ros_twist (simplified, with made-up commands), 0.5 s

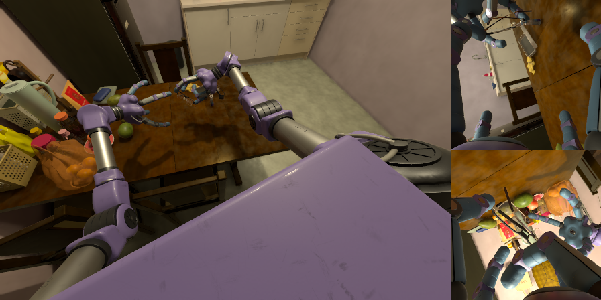R 789 -190 217, 16 84 -52, -17 55 82, 134, tips 0 -74 180, -26 0 113, 0 80 181, -55 0 179. L 793 -26 231, 43 -81 -41, -76 -8 -65, 195, tips 0 110 179, 110 0 179, 0 -110 179, -110 0 179. Camera 82 -33 757, 48 -26 -84, -48 -88 0

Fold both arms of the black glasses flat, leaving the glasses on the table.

right_twist: {linear: {x: -0.100, y: -0.115, z: -0.110}, angular: {x: -0.27, y: -0.64, z: 0.51}}
right_gripper: {position: 0.119}
right_thumb: {thumb_x: 0.000, thumb_y: 0.000, thumb_z: 0.000}
right_index: {index_x: 0.000, index_y: 0.000, index_z: 0.000}
right_middle: {middle_x: 0.000, middle_y: 0.000, middle_z: 0.000}
right_ring: {ring_x: 0.000, ring_y: 0.000, ring_z: 0.000}
left_twist: {linear: {x: -0.011, y: 0.024, z: 0.008}, angular: {x: 0.00, y: 0.00, z: 0.00}}
left_gripper: {position: 0.195}
left_thumb: {thumb_x: 0.000, thumb_y: 0.000, thumb_z: 0.000}
left_index: {index_x: 0.000, index_y: 0.000, index_z: 0.000}
left_middle: {middle_x: 0.000, middle_y: 0.000, middle_z: 0.000}
left_ring: {ring_x: 0.000, ring_y: 0.000, ring_z: 0.000}
